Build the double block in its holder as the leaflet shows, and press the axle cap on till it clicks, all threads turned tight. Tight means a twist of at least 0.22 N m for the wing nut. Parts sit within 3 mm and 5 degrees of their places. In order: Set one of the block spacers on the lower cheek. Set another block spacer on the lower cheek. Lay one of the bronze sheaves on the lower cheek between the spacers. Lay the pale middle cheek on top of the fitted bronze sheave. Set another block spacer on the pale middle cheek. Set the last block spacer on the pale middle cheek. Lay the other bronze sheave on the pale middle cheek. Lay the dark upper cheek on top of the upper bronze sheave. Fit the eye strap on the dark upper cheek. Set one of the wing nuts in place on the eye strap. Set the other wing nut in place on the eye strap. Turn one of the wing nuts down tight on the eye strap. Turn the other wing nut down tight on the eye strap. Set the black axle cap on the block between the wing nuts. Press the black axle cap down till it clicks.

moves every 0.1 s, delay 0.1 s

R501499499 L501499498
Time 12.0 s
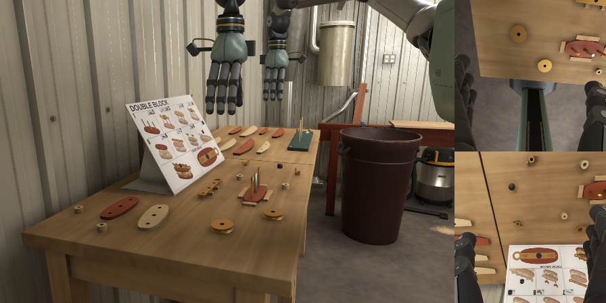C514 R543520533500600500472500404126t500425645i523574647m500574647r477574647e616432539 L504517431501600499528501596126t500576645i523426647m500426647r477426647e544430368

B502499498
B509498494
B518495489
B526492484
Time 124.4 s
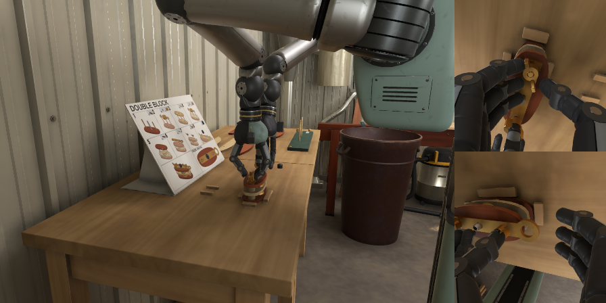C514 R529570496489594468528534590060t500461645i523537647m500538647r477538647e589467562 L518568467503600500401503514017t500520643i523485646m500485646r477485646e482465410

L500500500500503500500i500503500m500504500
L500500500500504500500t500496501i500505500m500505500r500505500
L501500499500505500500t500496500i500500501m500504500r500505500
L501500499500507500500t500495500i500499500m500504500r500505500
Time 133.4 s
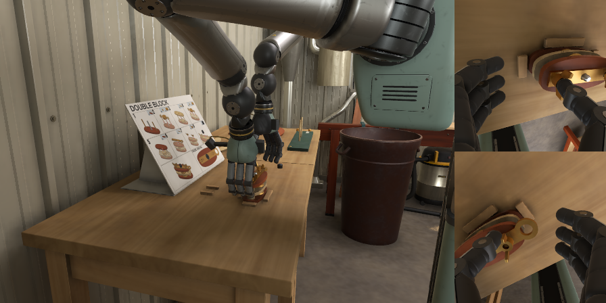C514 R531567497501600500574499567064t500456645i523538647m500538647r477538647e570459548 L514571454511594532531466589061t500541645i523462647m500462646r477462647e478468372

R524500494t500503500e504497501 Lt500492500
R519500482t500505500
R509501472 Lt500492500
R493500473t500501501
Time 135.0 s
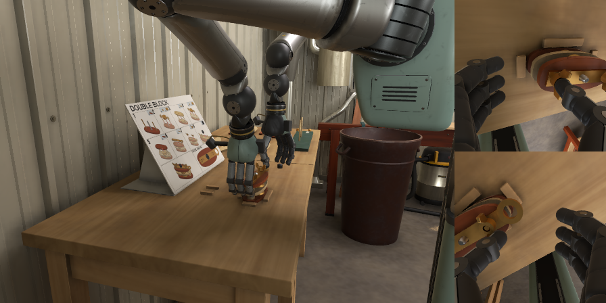C514 R537568490502600501575498566056t500464644i523538647m500538647r477538647e567459545 L515571455510594532531466589059t500539645i523462647m500462646r477462647e478468372

R476500498t500496501
R478500512t500495501
R490500522t500495501
R503500525
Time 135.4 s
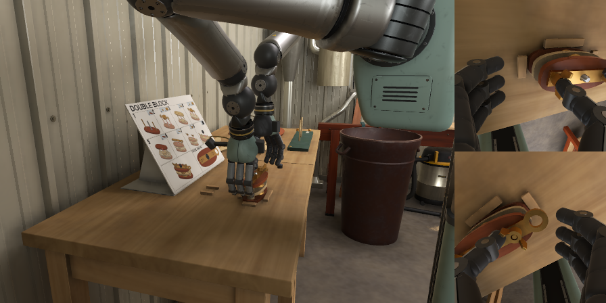C514 R529568493502600501574498567061t500459645i523538647m500538647r477538647e566459544 L514571455511594532531466589060t500540645i523462647m500462646r477462647e478468372

R516500518
R525500506
R524500492t500503500 Lt500491500
R517500480t500504500
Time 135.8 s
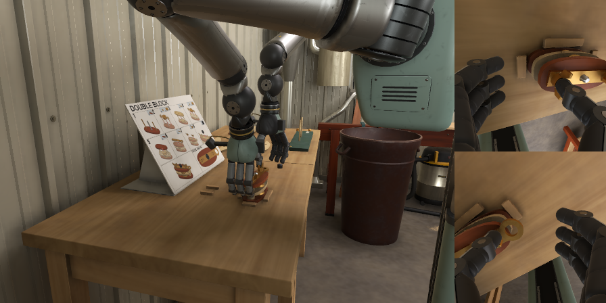C514 R536568497501600501575498566063t500458645i523538647m500538647r477538647e572459549 L514571455510594532531466589060t500540645i523462647m500462646r477462647e478468372

R505500472t500503500
R490500474
R478500485e483499483
R473500498t500496500
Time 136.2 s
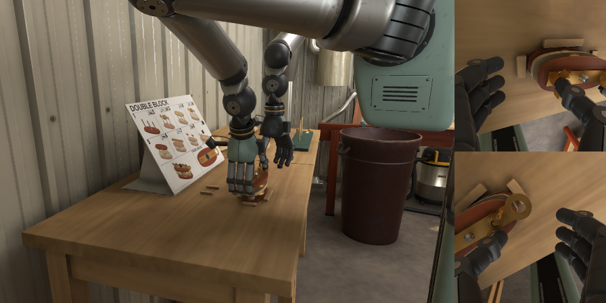C514 R534568488502600501574498567056t500464645i523538647m500538647r477538647e565459543 L514571455510594532531466589059t500539645i523462647m500462646r477462647e478468372

R479500513 Lt500492500
R490500523t500496500 Lt500492500
R505500524t500497500
R517500518
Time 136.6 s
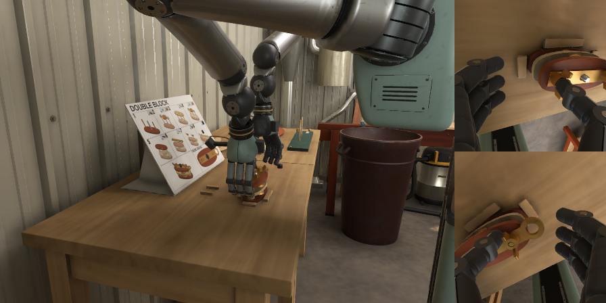C514 R530568496502600501574498567063t500458645i523538647m500538647r477538647e568459546 L514571455511594532531466589060t500540645i523462647m500462646r477462647e478468372

R523500505t500501500
R524499492t500503500
R516500482t500504500
R508500476t500504500
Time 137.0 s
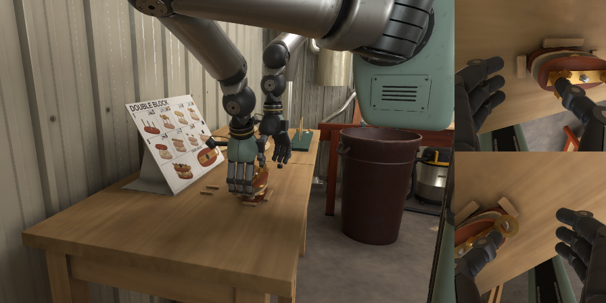C514 R538568495501600501575498566061t500459645i523538647m500538647r477538647e571459548 L514571455510594532531466589059t500539645i523462647m500462646r477462647e478468372

R498500481
R494500486
R495500492
Rt500497500
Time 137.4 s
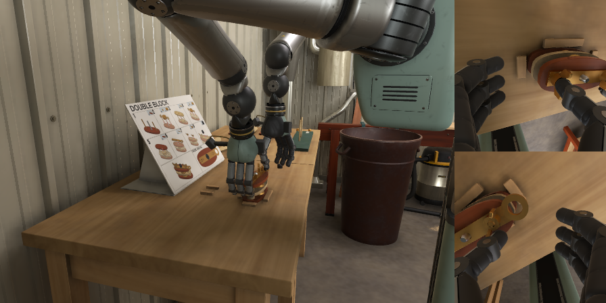C514 R537568490502600501575498567056t500464645i523538647m500538647r477538647e567460545 L514571455510594532531466589059t500539645i523462647m500462646r477462647e478468372

Rt500496500
Rt500495500
R498499497t500500501i500499500m500499500r500499500
R498492497t500504500i500495500m500495500r500495500
R498485498500501500500t500508500i500492500m500492500r500492500
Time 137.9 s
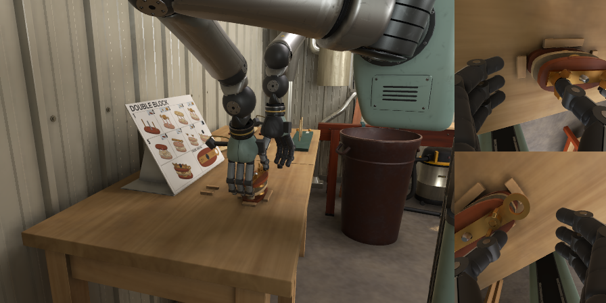C514 R537568490502600501574498567056t500464645i523537647m500538647r477537647e567459545 L514571455510594532531466589059t500539645i523462647m500462646r477462647e478468372

R492485499500511500500t500511500i500489500m500489500r500489500e501491497 Lt500493500
R485489499500523500500t500512500i500488500m500488500r500489500e497494494
R480494498500530499500t500507500i500489500m500488500r500488500e492502492
R479498499501531499500t500505500i500495500m500495500r500495500
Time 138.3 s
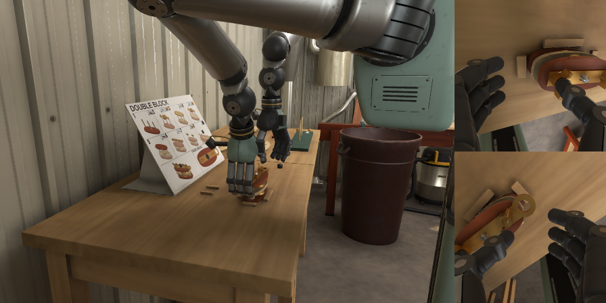C514 R532562489502600501588498548033t500475645i523525647m500525647r477526647e566457543 L514571455510594532531466589060t500540645i523462647m500462646r477462647e478468372

R484505499501525499500t500503500i500496500m500496500r500495500
R491510499500516499500t500506499i500497499m500497499r500498499
R496513500500508500500t500501500i500499500m500498500r500499500
R499514500t500504499i500497499m500497499r500498499 Lt500492499
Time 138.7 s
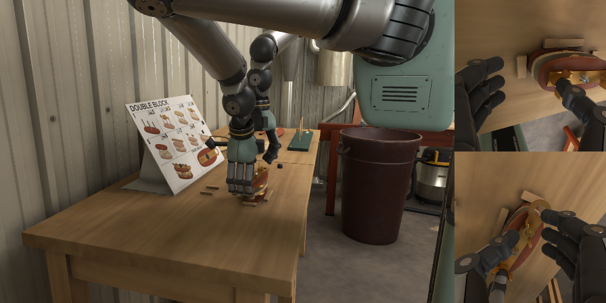C514 R526565489504600501598496517022t500480644i523520646m500520646r477520646e563461541 L514571455510594532531466589060t500540645i523462647m500462646r477462647e478468372

R501509500t500499500i500499500m500499500r500499500
R501503500
hold
Rm500501500
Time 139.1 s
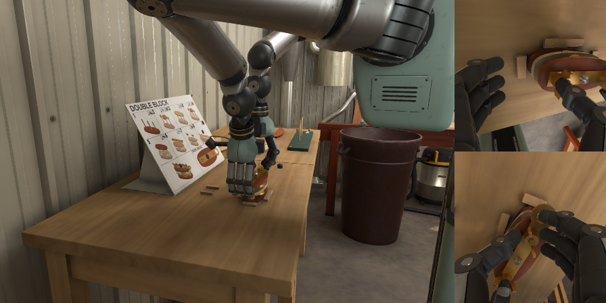C514 R526569489504600501599496516022t500479644i523519646m500519646r477519646e562463541 L514571455510594532531466589060t500540644i523462647m500462646r477462647e478468373

Rt500500501i500499500m500499500
R501500500500501500500t500504500i500496500m500496500r500496500 Lt500492500
R501500500500502500500t500504500i500496500
R501499500500503500500t500505500i500496500m500496500r500496500 Lt500492501
R501499500500504500500t500504500i500496500m500495500r500496500
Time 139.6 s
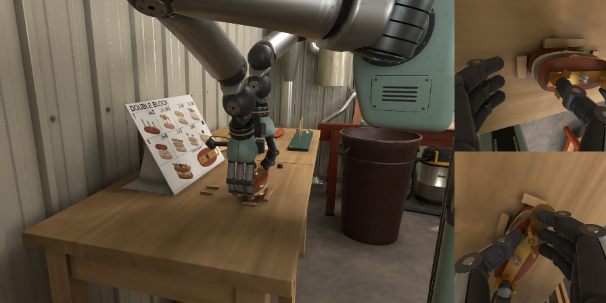C514 R526569489504600501599496514015t500483645i523515646m500515646r477515646e562463541 L514571455510594532531466589060t500540645i523462647m500462646r477462647e478468373

R501500500500505500500t500504500i500496500r500496500
R501500500500507500500t500504500i500496500m500495500r500496500
R501499500500515500500t500504500i500496500m500498500r500496500
R502499500500523500500t500504500i500495500m500501500r500501500
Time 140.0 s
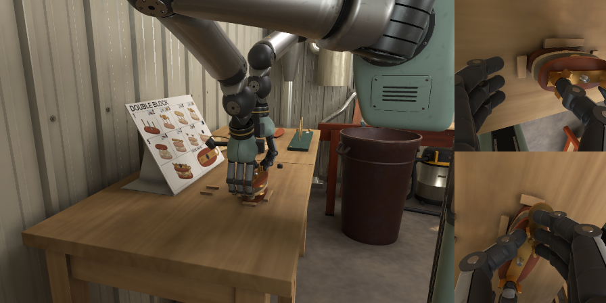C514 R526569489504600500600496500007t500487645i523510646m500511647r477512647e563464542 L514571455510594532531466589060t500540645i523462647m500462646r477462647e478468372

R502500500500533501500t500499500i500495500m500501500
R502500499500541500500t500499500i500495500r500499499e503507505 Lt500492500
R502500499499543500500t500507497i500498499m500495498r500493498
R501500498500544500500t500516493i500495497m500491497r500488497
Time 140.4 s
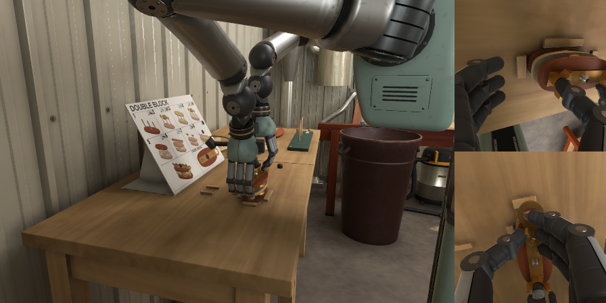C514 R527569489503600498584496446007t500488645i523505646m500512647r477515647e565467545 L514571455510594532531466589060t500540645i523462647m500462646r477462647e478468372

R501500497500541500500t500523488i500492495m500487495r500484494e500497499
R500499497500538500500t500520489m500486494
R499499496500534500500t500518491i500495498m500485494e501500502
R499499496500531500500t500516491m500484493e500504501
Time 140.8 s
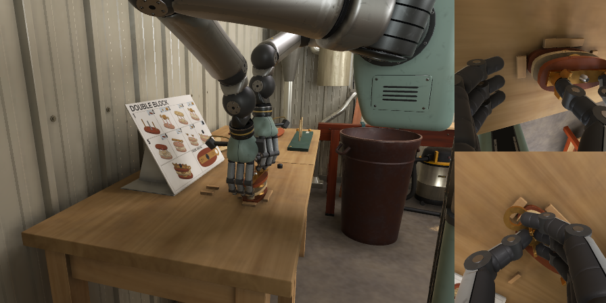C514 R528569488502600497541496409001t500493643i523498642m500512646r477512647e565467545 L514571455510594532531466589059t500539645i523462647m500462646r477462647e478468372

R499499495500530501500m500484494e500505501
R498499495500528501500r500487495e500505501
R497499495500527501500
R497500495500526501500e498499498
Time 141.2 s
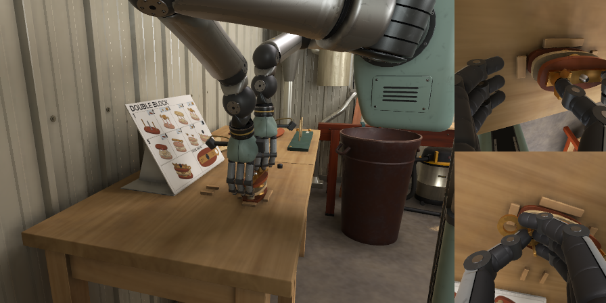C514 R529569487500600496499496400000t500492643i523497642m500510646r477511647e565470546 L515571455510594532531466589059t500539645i523462647m500462646r477462647e478468372

R496500496500526501500e498492497
R496500496500526500500t500518490m500487495e497494496
R496500496500525500500
R495500496500523501500 Lt500493500
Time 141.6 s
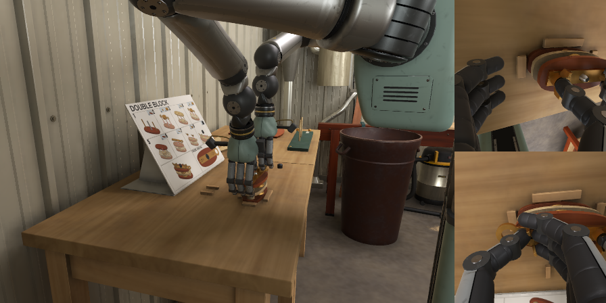C514 R529569486500600497463497407001t500491644i523497642m500509646r477512647e565468545 L514571455510594532531466589059t500539645i523462647m500462646r477462647e478468372

R495500497500517501500
R496500497500510501500
R496500497500508501500t500520490m500489496
R496500498500507501500 Lt500494500
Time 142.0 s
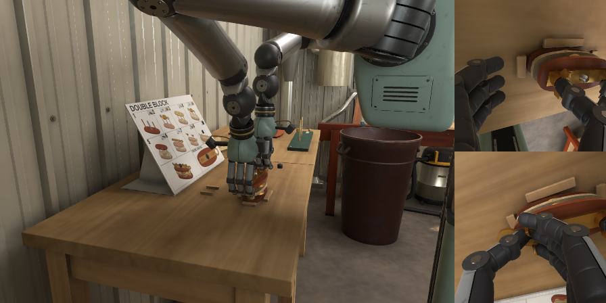C514 R528569485499600497446496416001t500490644i523497642m500509646r477512647e565469545 L514571455510594532531466589059t500539645i523462647m500462646r477462647e478468372

R496500498500506501500
R496500498500506501500
hold
R496500498
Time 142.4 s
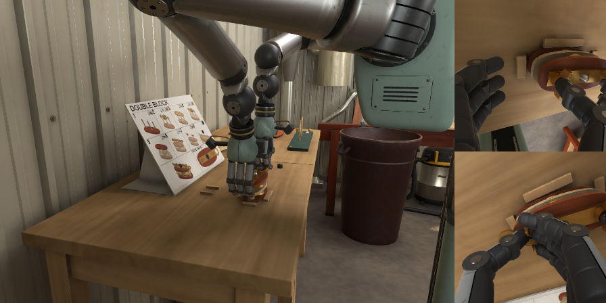C514 R528569485498600496441496420002t500490644i523497642m500509646r477512647e565470545 L514571455510594532531466589059t500539645i523462647m500462646r477462647e478468372

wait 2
Rt500512495m500494498r500492497
R496499498t500501500m500499500r500499500
Rt500499500i500501500m500501500r500501500
hold
Rt500501499i500502500m500502500r500501500 Lt500494500
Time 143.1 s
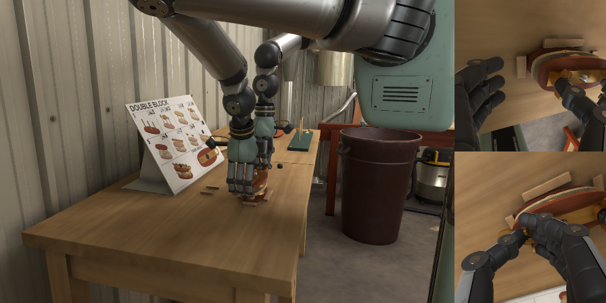C514 R528568485498600497440496420005t500486645i523497642m500509646r477513647e565469545 L514571455510594532531466589060t500540645i523462647m500462646r477462647e478468372

Rt500501499i500502500m500503500r500502500
Rt500498499i500505501m500505500r500505500
R499498499t500493499i500515503m500508500r500507499 L501505497
R499490499t500489499i500520504m500511500r500509499e500486497 L501497497
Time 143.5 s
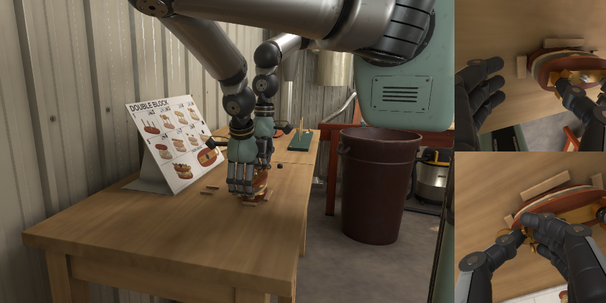C514 R527568485498600497440496420009t500485645i523499642m500512646r477515647e565469545 L514571455510594532531466589060t500540645i523462647m500462646r477462647e478468372

R501481501500499500500t500487499i500519503m500510500r500508499e503473496 L502487497
R505473508500493500500t500493500i500513502r500505500e511471502 L501474497497497501500
R510473518500485500500t500498500 L499465495497491501500t500502500
R516488532500475500500t500501501 L494469491495480501500t500504500
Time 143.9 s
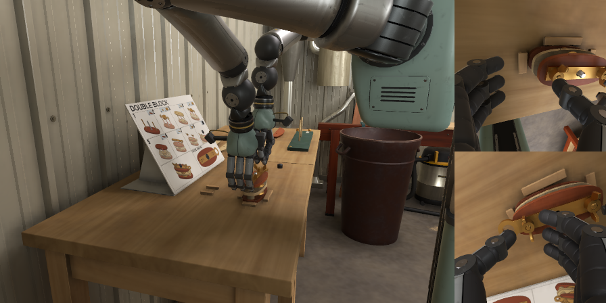C514 R528559487498600497446496416032t500473644i523521646m500523646r477524646e570458547 L514563453509595529527469591055t500535645i523462647m500462646r477462647e480460371

R520506545500466500500 L488479486492469501500t500505500
R521515551500461500500i500501500 L485484484491463500500e505479506
R521517552500460501500 L484485483491462498500e506479504
R522517551500459501500e538511523 L484485481491461497500
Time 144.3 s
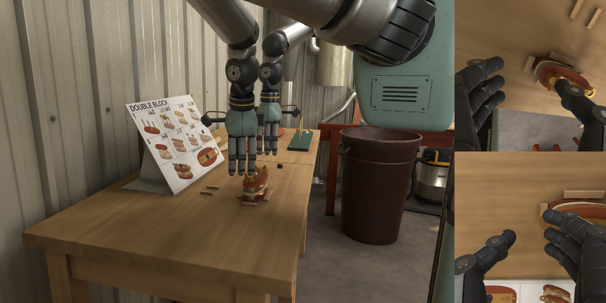C514 R535561504500600496487496401032t500474645i523523646m500524646r477524646e581458556 L509555448498598522490478597059t500539645i523462647m500462646r477462647e482453372

R522516549501459500500 L484484481492461497500
R522516549501460500500 L483485481493461496500
R521516549500460500500 L482486481493461494500
R519517544500463500500 L484490482494465494500e502499489
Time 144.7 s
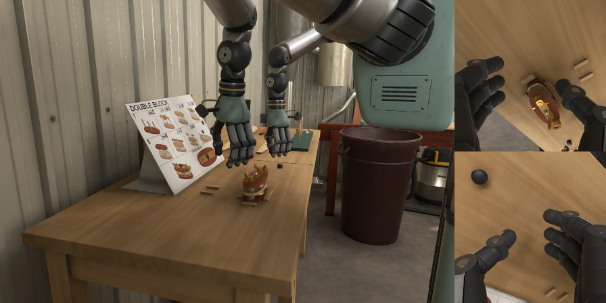C514 R545569529502600496553495415032t500474645i523524646m500524646r477524646e602463566 L500547438495600505430493571059t500539645i523462647m500462646r477462647e484448368

R516518539501468501500e522514508 L486493484496469494500e503500488
R511517527501478501500e516519507 L489499488497477495500
R507514515501487500500e507515504 L493503492498485497500
R504508506 L497503495499493499500
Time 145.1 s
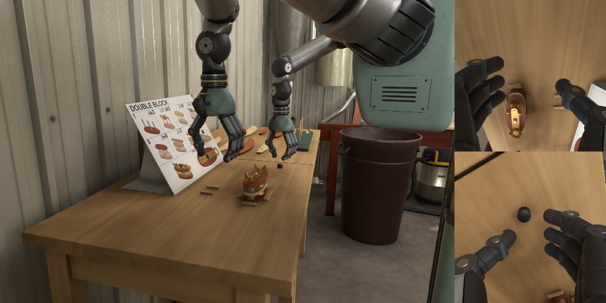C514 R551576543503600497581495441032t500474645i523524646m500524646r477524646e609468569 L495545433502600499408503539059t500539645i523462647m500462646r477462647e485448364

L500501498500498500500
hold
hold
hold
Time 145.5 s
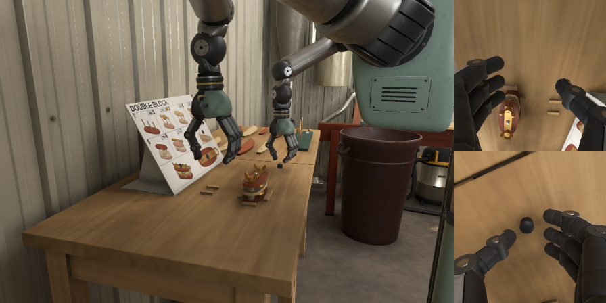C514 R552578545504600497584496445032t500474645i523524646m500524646r477524646e610470569 L494546432503600498406504533059t500539645i523462647m500462646r477462647e485449364

hold
R500499498 L501500500
hold
hold
hold
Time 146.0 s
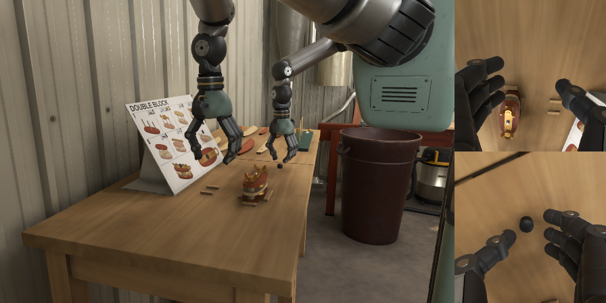C514 R552578544504600498584496445032t500474645i523524646m500524646r477524646e610470569 L494546432503600498406504533059t500539645i523462647m500462646r477462647e485449364

R498506500t500502499
R496512501t500506499i500498500m500498500r500498500
R498514500t500501499i500500501m500501500r500499500 L501500499
R499513500t500505499i500498500m500498500r500497500
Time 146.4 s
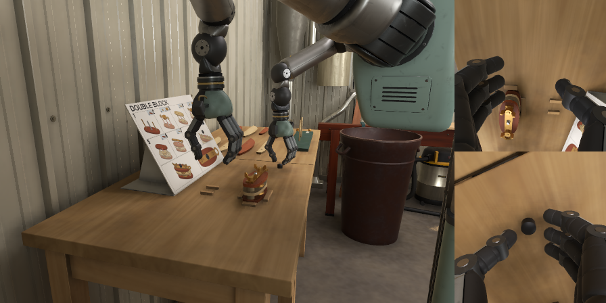C514 R551582545504600497584495445029t500477644i523523646m500523646r477523646e607472569 L494546432503600498406504533059t500539645i523462647m500462646r477462647e485449364

R501508499t500498500i500501500m500500501r500500501e497509500
Rt500498501i500500499r500500501
Ri500501500r500501500
hold
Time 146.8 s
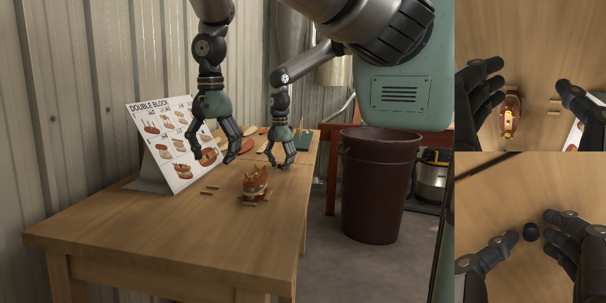C514 R550585545504600497584496445029t500476645i523523646m500523647r477523647e607474569 L494546432503600498406504533059t500539645i523462647m500462646r477462647e485449364

Rt500501500i500499500m500497499r500497499
R501500500t500505500i500495500m500494500r500493500
Rt500508500i500492500m500491500r500490500
Rt500505500i500490500m500495500r500495500
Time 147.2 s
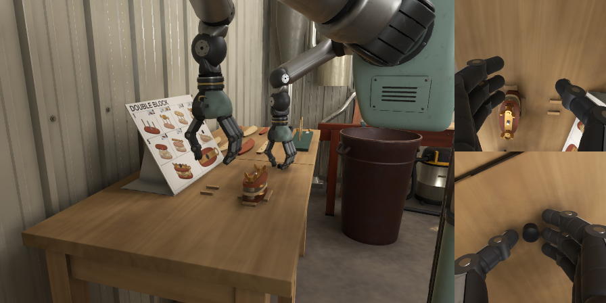C514 R550585545503600498584496445021t500479645i523519646m500518647r477517647e607474569 L494546432503600498406504533059t500539645i523462647m500462646r477462647e485449364

R501500499500499500500t500505500i500495500m500494500r500495500
Rt500501500m500499500r500499500
Rt500503499m500497499r500498500
Rt500505498i500500499m500496498r500498499
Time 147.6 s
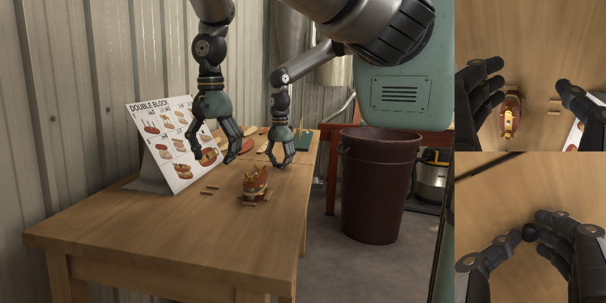C514 R550585545503600498584496446017t500481645i523514646m500516647r477514647e607474569 L494546432503600498406504533059t500539645i523462647m500462646r477462647e485449364

hold
Rt500506498i500499499m500495498r500498499
Rt500503499m500495499r500499500
Ri500500501
hold
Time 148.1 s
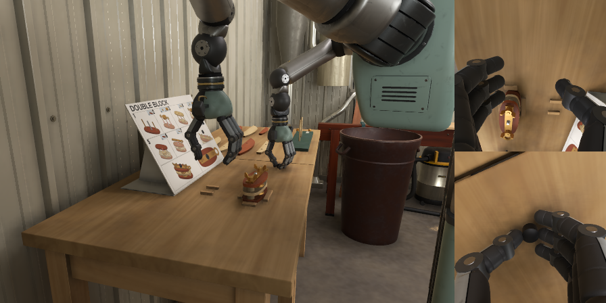C514 R550585545504600498584496446016t500483644i523514646m500516647r477512646e607474569 L494546432503600498406504533059t500539645i523462647m500462646r477462647e485449364

R501498499
R501490497
R500481492
R498475476
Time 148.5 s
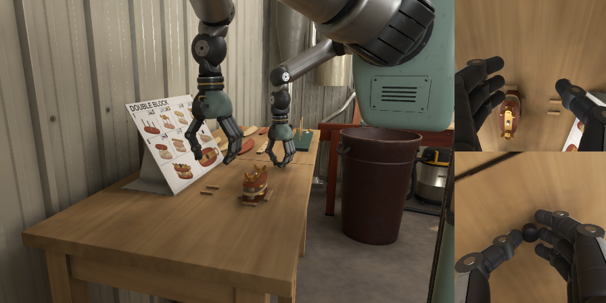C514 R550581543504600497584496446016t500483644i523514646m500516647r477512646e608472569 L494546432503600498406504533059t500539645i523462647m500462646r477462647e485449364

R497474461
R496478450
R495482444e466490488
R493484442e460488484
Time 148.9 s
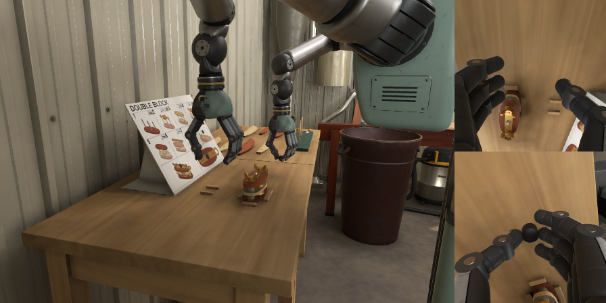C514 R549571523503600498584496446016t500483644i523514646m500516647r477512646e598468566 L494546432503600498406504533059t500539645i523462647m500462646r477462647e485449364

R490484442
R485485445
R479484447
R473484450e454486464
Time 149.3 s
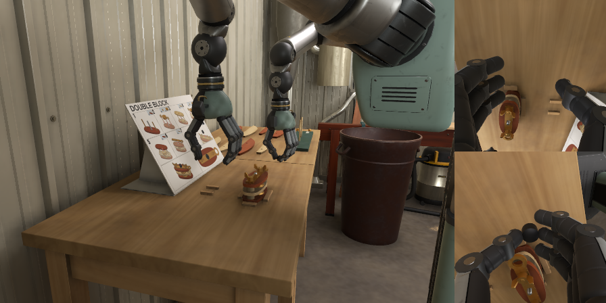C514 R541564498503600498584496446016t500483644i523514646m500516647r477512646e578464555 L494546432503600498406504533059t500539645i523462647m500462646r477462647e485449364

R470485453e458477459
R470486456e464484461
R473488459e470494465
R481495470e478500473
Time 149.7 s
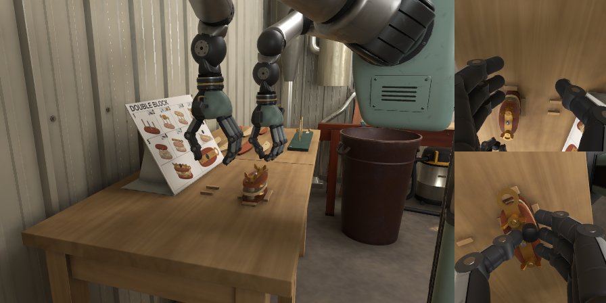C514 R528559479504600498584496446016t500483644i523514646m500516647r477512646e561457538 L494546431503600499406504533059t500539645i523462647m500462646r477462647e485449364

R488500481
R495502492
hold
L502499501
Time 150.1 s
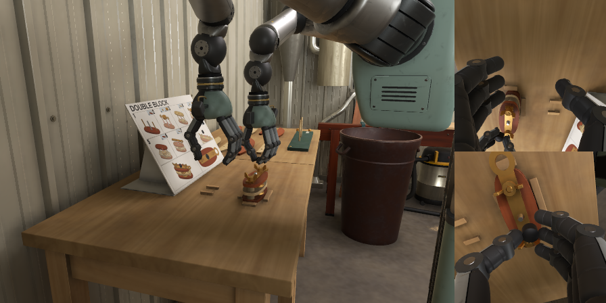C514 R524559474504600498584496446016t500483644i523514646m500516647r477512646e558458533 L494546432503600499406504533059t500539645i523462647m500462646r477462647e485449364

hold
hold
hold
hold
R502499501
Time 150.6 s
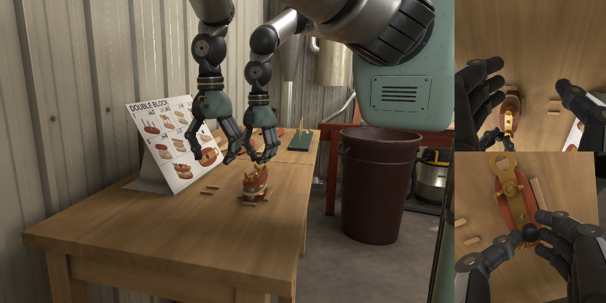C514 R524559474503600498584496446016t500483644i523514646m500516647r477512646e558458533 L494546432503600499406504533059t500539645i523462647m500462646r477462647e485449364

hold
hold
hold
R498505503499501499500
R495512505498501498500
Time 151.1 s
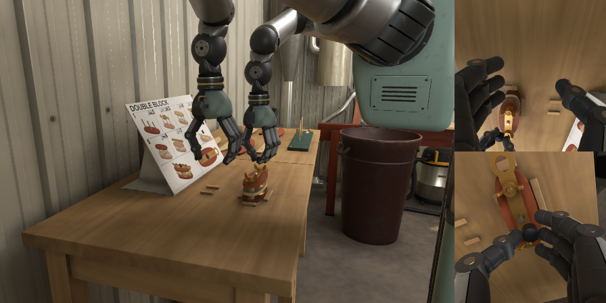C514 R524559474504600498584496446016t500483644i523514646m500516647r477512646e558458534 L494546432503600499406504533059t500539645i523462647m500462646r477462647e485449364

R495514505498500498500
R497513503
R499511502499500500500
R501509501
